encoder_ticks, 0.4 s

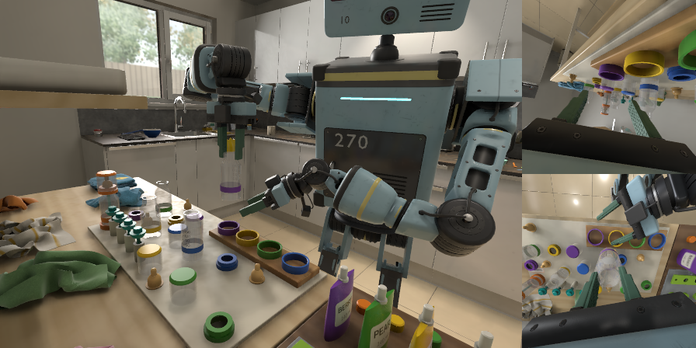R joints 119 61 -92 122 102 -95 60, 380 -270 260, 1 0 -100, -5 100 0, 35. L joints 58 -1 -83 103 18 -52 30, 313 -257 105, 29 -81 -51, 95 33 1, 72. Torso joints 491. Base. Camera 907 128 380, -83 -49 -25, -51 86 3
3403,2738,1003,3441,3207,967,2726,35,2712,2032,1104,3225,2257,1457,2394,72,491,0,0,2048

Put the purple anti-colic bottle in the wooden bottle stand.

3326,2860,973,3544,3117,1018,2701,29,2712,2032,1104,3226,2257,1456,2394,72,491,0,0,2048
